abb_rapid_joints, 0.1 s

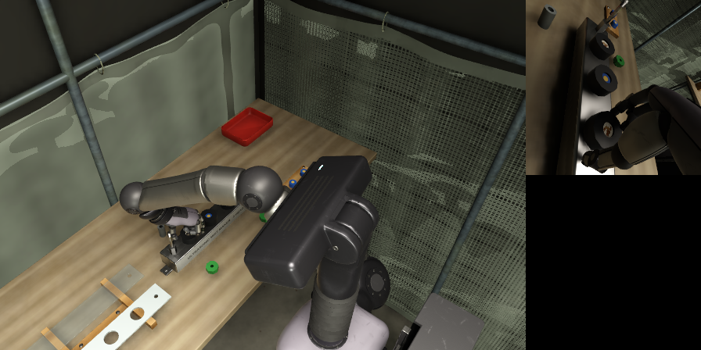R joints 134 -7 21 70 -29 -98 153, 496 -89 60, 0 0 -100, -58 -81 0, 37, tips 13 5 105, 12 71 106, 5 36 63, -8 34 55. Torso joints 648. Base. Camera -95 355 977, 44 -55 -71, -79 -62 -1
MoveAbsJ [134.2,-7.1,21.5,69.9,-29.2,-97.9,153.3], vmax, fine, tool0;
g_MoveTo 36.5;
Set_thumb [12.5,4.7,104.9];
Set_index [12.4,71.4,105.8];
Set_middle [5.1,36.2,62.8];
Set_ring [-8.1,33.8,55.3];
Set_torso [647.7];
Set_base [0.0,0.0,0.0];

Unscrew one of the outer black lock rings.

MoveAbsJ [134.2,-7.0,21.5,69.9,-29.1,-97.9,153.3], vmax, fine, tool0;
g_MoveTo 29.1;
Set_thumb [13.0,8.9,104.6];
Set_index [13.1,68.8,105.7];
Set_ring [-8.2,33.8,55.1];
Set_base [-0.2,-0.1,0.0];
